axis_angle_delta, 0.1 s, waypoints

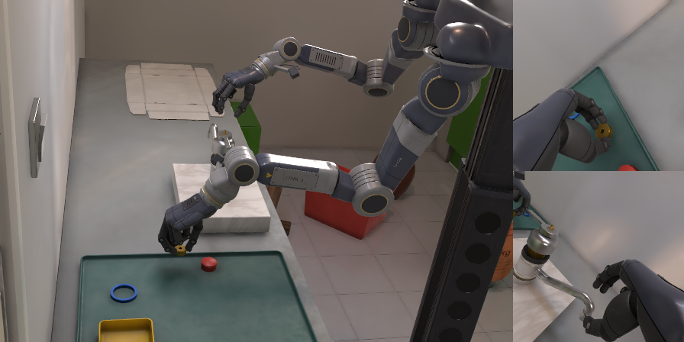R 548 -208 201, 27 21 -94, 74 57 34, 46, tips 15 17 124, 24 77 125, 7 77 125, -10 40 66, -21 39 60. L 574 264 64, -1 0 -100, -95 -31 1, 18, tips 15 -30 124, 24 -64 125, 6 -63 125, -10 -43 56, -22 -42 51. Base. Camera 375 1434 884, 4 -89 -46, -99 -11 11

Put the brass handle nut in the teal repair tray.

right position: 0.0 -0.1 0.0; gripper: 4.6; thumb: 0.0 -0.1 0.0; index: 0.0 0.0 0.0; middle: 0.0 0.0 0.0; ring: 0.0 0.0 0.1; little: 0.0 0.0 0.1
left position: 0.0 0.1 -3.0; rotation: 0.06 0.09 0.99 2.3; gripper: 0.4; thumb: 0.1 -1.3 -0.4; index: -0.1 0.5 -0.1; middle: 0.0 0.6 -0.2; ring: 0.0 0.0 0.0; little: 0.1 0.1 0.1
base: 0.0 0.0 0.0
